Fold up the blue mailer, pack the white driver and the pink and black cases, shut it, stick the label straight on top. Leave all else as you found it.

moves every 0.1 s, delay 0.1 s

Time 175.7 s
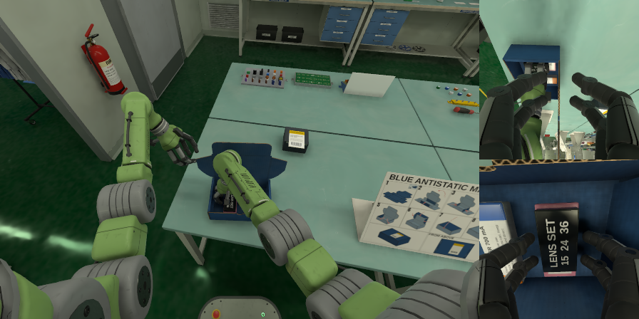C551 R491700355500600500400500506062t518461646i518539646m482538646r482461647e525618288 L455653376547588496506501600032t518524647i518476647m482476647r482523647e439605303 E500552

hold
R501485498
R502468498t500503500i500497500m500497500r500503500
R507453498t500508500i500492500m500492500r500508500e506493494
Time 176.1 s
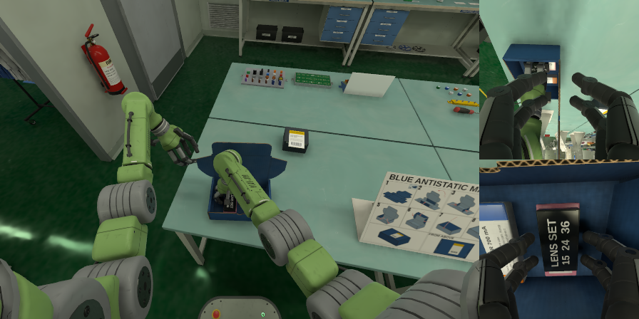C551 R491695355500600500400500506062t518461646i518539646m482538646r482462647e526617286 L455653376547588496506502600032t518524647i518476647m482476647r482523647e440605302 E500552

R515446497500499501500t500512500i500488500m500488500r500512500
R534456496501497501500t500512500i500488500m500488500r500512500
R553472494501496501500t500504500i500493499m500493499r500507499
R564485492501495502500t500516495i500476492m500476492r500524492
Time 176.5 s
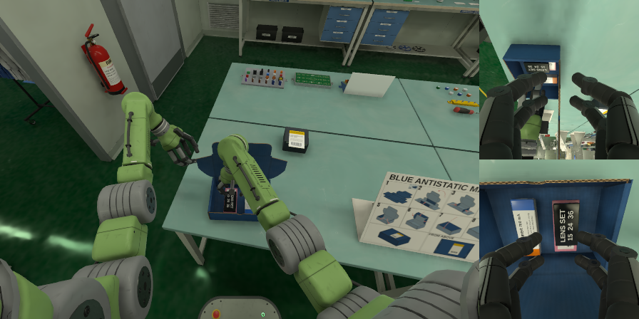C551 R498678354499600502400499504040t518472646i518528646m482528646r482472647e531615282 L455653376547588496506502600032t518524647i518476647m482476647r482523647e440605303 E500552

R566489492502495502500t500501500i500499500m500499500r500502500
R567491492502495502500t500511497i500485496m500485496r500515496
R565491493502494502500t500494503i500509504m500510504r500490504
R561490495505489504500
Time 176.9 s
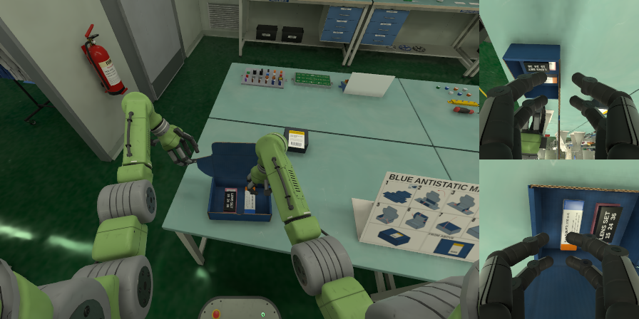C551 R524673351495600505400495497020t518481645i518517644m482516644r482484644e542618272 L455653376547588496506502600032t518524647i518476647m482476647r482523647e439605303 E500552

R555488497509483507500m500510503r500490503
R542488501512477511500
R529489505514473513500
R521490507515471513500
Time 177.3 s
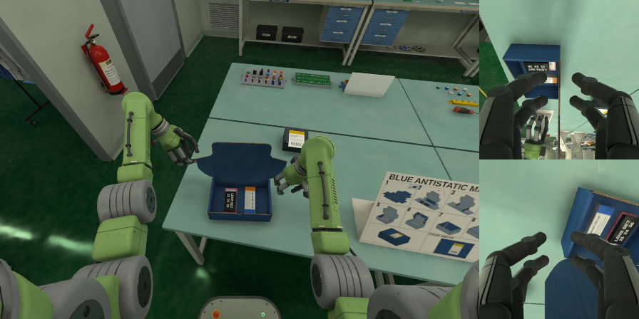C551 R547667351478596516407484468031t518476647i518523647m482523647r482477647e552621265 L455653376547588496506501600032t518524647i518476647m482476647r482523647e439605303 E500552

R516489508515471513500
R514489508515471513500
R513490508515471514500
R512490509515472514500
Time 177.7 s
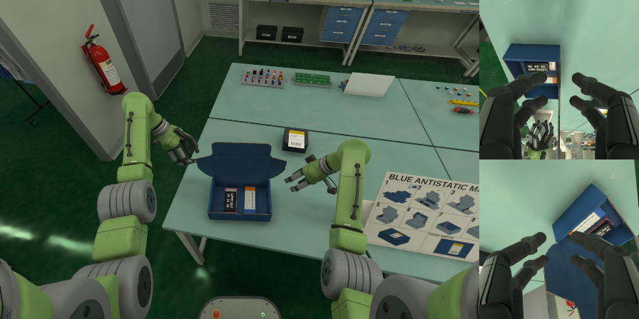C551 R553663355452585521433480428032t518476647i518523647m482524647r482477647e559621270 L455653376547588496506501600032t518524647i518476647m482476647r482523647e439605303 E500552

R511491510515472514500
R509492513515471514500
R506494516515472513500
R500499520513477511500 L500500499
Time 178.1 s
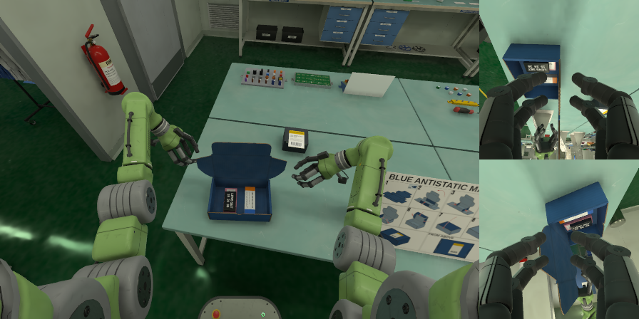C551 R556659359431571514468487406032t518476647i518523647m482524647r482477647e567618280 L455653376547588496506501600032t518524647i518476647m482476647r482523647e439605303 E500552

R493504523509484508500
R488507522505492504500
R486508518
R490505509
